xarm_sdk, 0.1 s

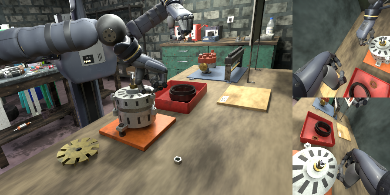R 589 -17 143, 0 0 -100, 23 97 0, 1, tips 17 35 105, 18 58 108, 6 44 73, -10 41 65, -21 39 58. L 515 181 274, 1 0 -100, -97 26 -1, 6, tips 18 -32 106, 18 -62 108, 7 -44 74, -10 -40 66, -21 -39 60. Camera 1002 -344 345, -75 55 -37, 62 78 -9
right.set_servo_cartesian([589.3, -17.0, 143.5, -179.9, 0.2, 166.7])
right.set_gripper_position(8)
right.move_thumb(17.4, 35.0, 105.5)
right.move_index(18.3, 58.0, 108.0)
right.move_middle(6.4, 43.9, 72.8)
right.move_ring(-9.5, 40.6, 65.0)
right.move_little(-21.2, 39.4, 58.4)
left.set_servo_cartesian([514.6, 180.9, 273.7, -179.6, 0.1, -105.0])
left.set_gripper_position(55)
left.move_thumb(18.1, -32.0, 106.5)
left.move_index(17.8, -62.5, 107.9)
left.move_middle(6.7, -43.8, 73.8)
left.move_ring(-9.9, -40.4, 66.0)
left.move_little(-21.5, -39.0, 59.8)

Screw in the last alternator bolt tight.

right.set_servo_cartesian([587.8, -17.8, 144.3, -180.1, -0.2, 146.2])
right.set_gripper_position(0)
right.move_thumb(18.3, 40.7, 102.3)
right.move_index(20.2, 50.3, 103.4)
right.move_middle(6.4, 43.9, 69.8)
right.move_ring(-9.5, 40.6, 62.0)
right.move_little(-20.2, 39.4, 55.4)
left.set_servo_cartesian([514.7, 182.0, 273.2, -179.6, 0.1, -105.0])
left.set_gripper_position(50)
left.move_thumb(18.4, -31.9, 106.5)
left.move_index(17.8, -62.4, 107.8)
left.move_middle(6.6, -43.6, 73.5)
left.move_little(-21.1, -39.1, 59.5)
